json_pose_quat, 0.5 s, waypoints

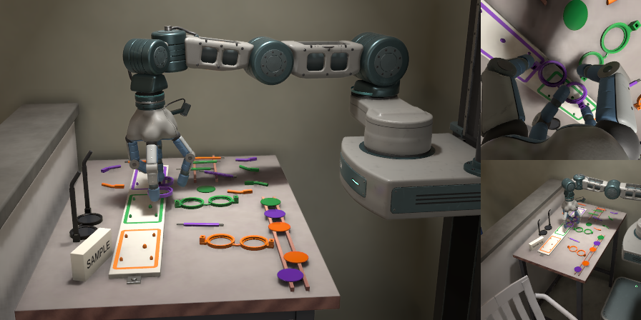R 569 -30 50, -3 -1 -100, 5 100 -1, 131, tips 0 -74 157, 52 0 158, 0 76 157, 8 0 142. Base. Camera 540 1222 494, -11 -94 -31, -99 12 0
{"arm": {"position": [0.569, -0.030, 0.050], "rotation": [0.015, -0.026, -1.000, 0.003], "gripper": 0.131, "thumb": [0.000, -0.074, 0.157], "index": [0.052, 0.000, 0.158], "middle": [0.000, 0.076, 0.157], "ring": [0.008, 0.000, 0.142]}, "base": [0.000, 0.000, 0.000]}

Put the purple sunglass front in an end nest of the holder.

{"arm": {"position": [0.592, -0.147, 0.054], "rotation": [0.004, -0.023, -1.000, -0.001], "gripper": 0.116, "thumb": [0.000, -0.071, 0.157], "middle": [0.000, 0.070, 0.157]}}
